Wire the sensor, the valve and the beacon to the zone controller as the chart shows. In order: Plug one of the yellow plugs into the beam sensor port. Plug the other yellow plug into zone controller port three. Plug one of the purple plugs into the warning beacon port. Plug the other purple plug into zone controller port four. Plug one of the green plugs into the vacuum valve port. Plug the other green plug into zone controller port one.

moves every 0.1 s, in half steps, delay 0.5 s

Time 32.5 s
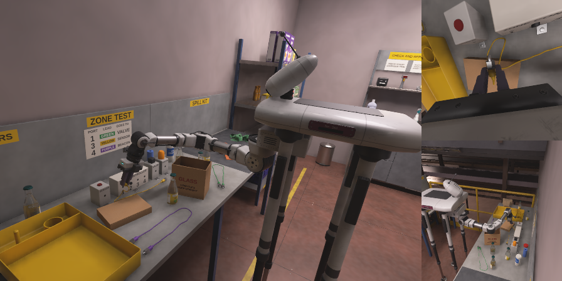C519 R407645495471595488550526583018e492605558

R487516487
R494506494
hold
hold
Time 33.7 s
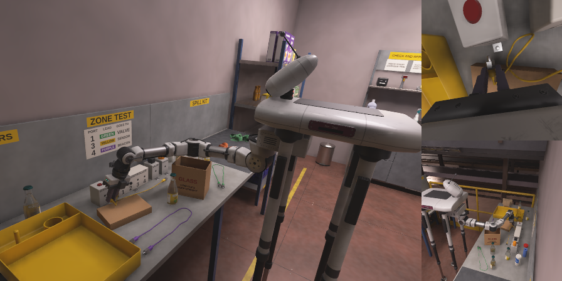C519 R395660484470595488550526583018e484610544

R495500512
R495500510
R493502509
R492504507
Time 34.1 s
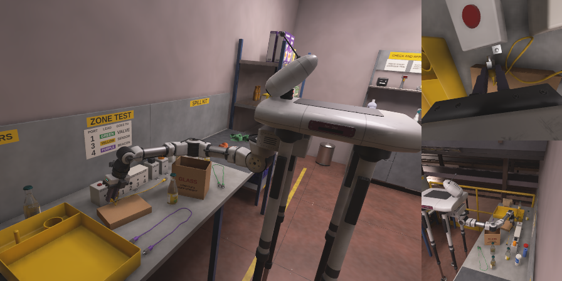C519 R394660485470595488550526583018e484610544

R492508505
R492508505
R490504505
R491500509
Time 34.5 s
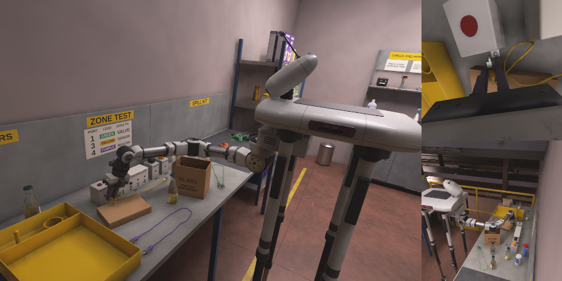C519 R393660487470595488550526583018e484610545

R491500509
R489500509
R485502511
R483502513
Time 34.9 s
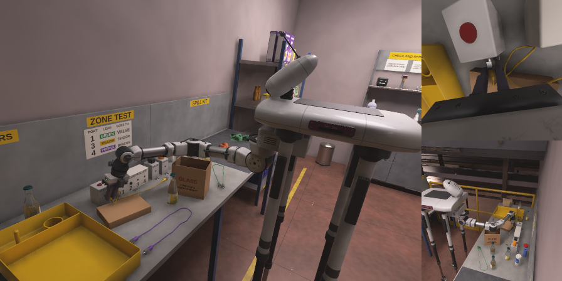C519 R392661489470595488550526583018e484610544

R481502513
R479502516
R479504516
R477504516
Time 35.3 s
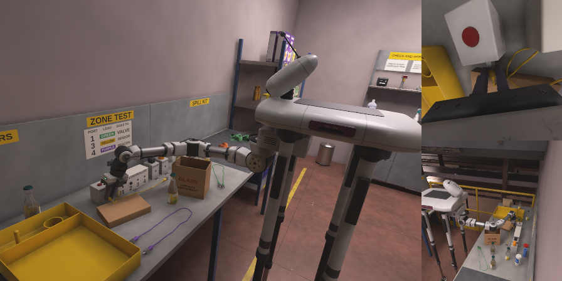C519 R391661489471595488549526583017e483610543

R473504518
R498504500500500500500
hold
hold
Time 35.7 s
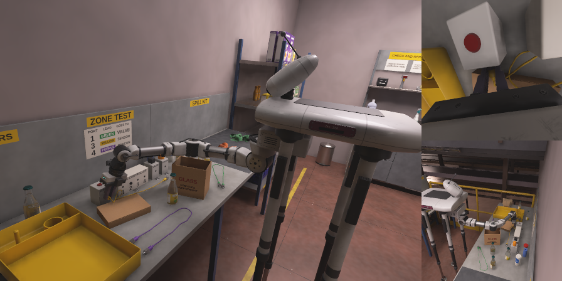C519 R389661490472595488549526583016e483610542

hold
hold
hold
R500504498
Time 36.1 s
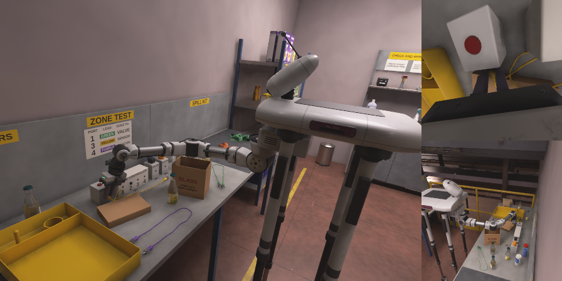C519 R389661490473595487549525583016e483610541

R504504498
hold
hold
R504504496
